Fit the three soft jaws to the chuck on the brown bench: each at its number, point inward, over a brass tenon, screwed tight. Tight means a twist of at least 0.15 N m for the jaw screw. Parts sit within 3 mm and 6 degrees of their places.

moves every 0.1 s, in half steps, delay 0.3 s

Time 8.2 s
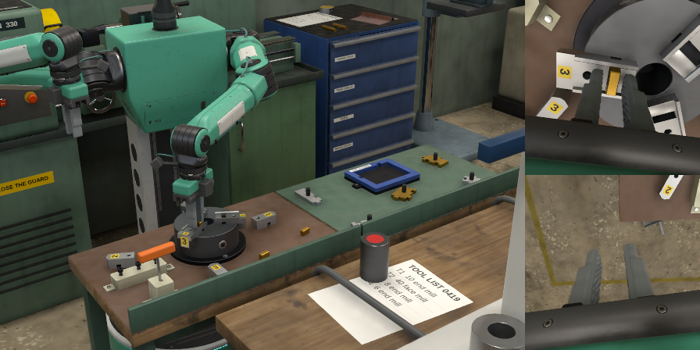C525 R385659659500600500566500425023e305627702 L455711645500600500545500589019e493648730

R520502501e514488491 L539430544
R542508496e529480482 L562430568
R579526488e556476464 L580440585
R607546483e578480449 L588454595
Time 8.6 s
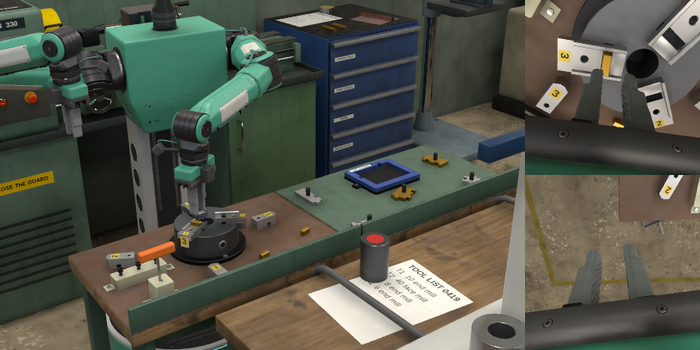C525 R386659659500600500566500425023e306626702 L459700649501600500545500589019e502640732

R625562479e597484441 L589474598
R629570476e607490442 L589490600
R631574476e617498442 L588498602
R631574476e622506447 L589498600
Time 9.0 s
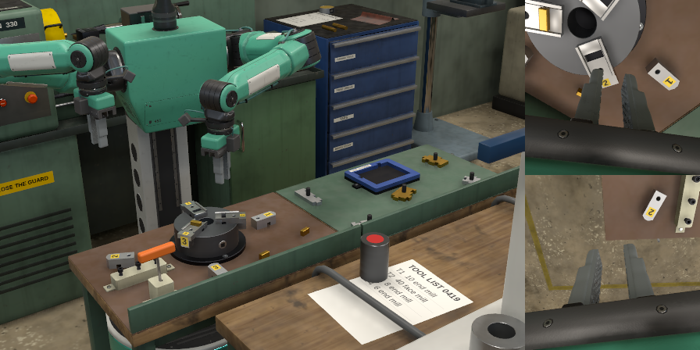C525 R407668655499600500566500425023e321622693 L476690668500600499545500589019e529630745

R633574479 L589498600
R633574477 L588500602e585496591
R631572476 L589500600e578496595
R631574476 L589498600
